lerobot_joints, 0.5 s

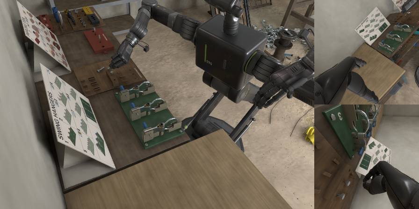R joints 124 94 -109 137 50 -44 -19, 477 -349 104, 70 -43 -57, 51 86 -1, 0, tips 12 40 123, 17 51 125, 7 44 68, -10 42 60, -22 40 54. L joints 127 80 -55 108 114 -109 12, 325 365 312, 0 0 -100, -87 49 0, 96, tips 15 12 123, 21 -106 124, 4 -106 125, -13 -107 122, -28 -104 102. Torso joints 172. Base. Camera 999 546 861, -48 -52 -71, -75 67 2
{"right_j1.pos": 123.9, "right_j2.pos": 94.0, "right_j3.pos": -109.1, "right_j4.pos": 136.6, "right_j5.pos": 50.1, "right_j6.pos": -43.9, "right_j7.pos": -18.8, "right_grip.pos": 0, "right_thumb_x.pos": 12.1, "right_thumb_y.pos": 40.2, "right_thumb_z.pos": 123.5, "right_index_x.pos": 17.3, "right_index_y.pos": 50.8, "right_index_z.pos": 124.7, "right_middle_x.pos": 6.5, "right_middle_y.pos": 44.2, "right_middle_z.pos": 67.8, "right_ring_x.pos": -10.0, "right_ring_y.pos": 41.6, "right_ring_z.pos": 60.2, "right_little_x.pos": -21.7, "right_little_y.pos": 40.5, "right_little_z.pos": 54.5, "left_j1.pos": 127.2, "left_j2.pos": 80.5, "left_j3.pos": -54.7, "left_j4.pos": 108.3, "left_j5.pos": 114.4, "left_j6.pos": -108.6, "left_j7.pos": 11.6, "left_grip.pos": 100, "left_thumb_x.pos": 15.1, "left_thumb_y.pos": 12.0, "left_thumb_z.pos": 123.1, "left_index_x.pos": 21.1, "left_index_y.pos": -105.7, "left_index_z.pos": 124.2, "left_middle_x.pos": 4.0, "left_middle_y.pos": -106.2, "left_middle_z.pos": 125.3, "left_ring_x.pos": -12.5, "left_ring_y.pos": -106.9, "left_ring_z.pos": 121.5, "left_little_x.pos": -28.1, "left_little_y.pos": -104.4, "left_little_z.pos": 102.2, "t1.pos": 171.8, "forward.pos": 0.0, "left.pos": 0.0, "turn_left.pos": 0.0}

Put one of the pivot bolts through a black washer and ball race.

{"right_j1.pos": 117.4, "right_j2.pos": 90.0, "right_j3.pos": -116.9, "right_j4.pos": 143.2, "right_j5.pos": 12.1, "right_j6.pos": -47.9, "right_j7.pos": 5.6, "right_grip.pos": 0, "right_thumb_x.pos": 15.4, "right_thumb_y.pos": 42.7, "right_thumb_z.pos": 123.1, "right_index_x.pos": 17.3, "right_index_y.pos": 49.7, "right_index_z.pos": 124.3, "right_middle_x.pos": 6.5, "right_middle_y.pos": 44.2, "right_middle_z.pos": 67.9, "right_ring_x.pos": -10.0, "right_ring_y.pos": 41.6, "right_ring_z.pos": 60.2, "right_little_x.pos": -21.4, "right_little_y.pos": 40.5, "right_little_z.pos": 54.6, "left_j1.pos": 127.2, "left_j2.pos": 80.5, "left_j3.pos": -54.7, "left_j4.pos": 108.3, "left_j5.pos": 114.4, "left_j6.pos": -108.5, "left_j7.pos": 11.6, "left_grip.pos": 100, "left_thumb_x.pos": 15.1, "left_thumb_y.pos": 12.0, "left_thumb_z.pos": 123.1, "left_index_x.pos": 21.1, "left_index_y.pos": -105.7, "left_index_z.pos": 124.2, "left_middle_x.pos": 4.0, "left_middle_y.pos": -106.2, "left_middle_z.pos": 125.3, "left_ring_x.pos": -12.5, "left_ring_y.pos": -106.9, "left_ring_z.pos": 121.5, "left_little_x.pos": -28.1, "left_little_y.pos": -104.4, "left_little_z.pos": 102.2, "t1.pos": 171.8, "forward.pos": 0.0, "left.pos": 0.0, "turn_left.pos": 0.0}
